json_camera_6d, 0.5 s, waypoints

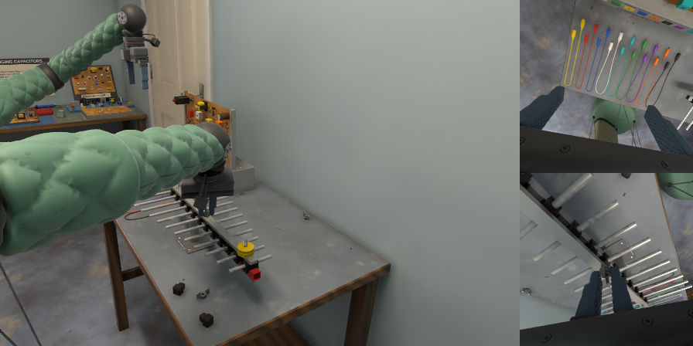R -125 85 871, -12 67 73, -98 5 -21, 14. L -422 -312 1294, -3 93 38, 61 32 -72, 110. Camera 577, 3 -93 -38
{"right": {"position": [-0.125, 0.085, 0.871], "rotation": [0.179, 0.738, -0.650, -0.976, 0.052, -0.210], "gripper": 0.014}, "left": {"position": [-0.422, -0.312, 1.294], "rotation": [0.791, -0.209, 0.576, 0.612, 0.317, -0.725], "gripper": 0.110}}

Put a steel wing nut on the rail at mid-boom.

{"right": {"position": [-0.133, 0.070, 0.922], "rotation": [0.233, 0.739, -0.632, -0.961, 0.078, -0.264], "gripper": 0.000}, "left": {"position": [-0.422, -0.313, 1.293], "rotation": [0.791, -0.209, 0.575, 0.611, 0.317, -0.725], "gripper": 0.110}}
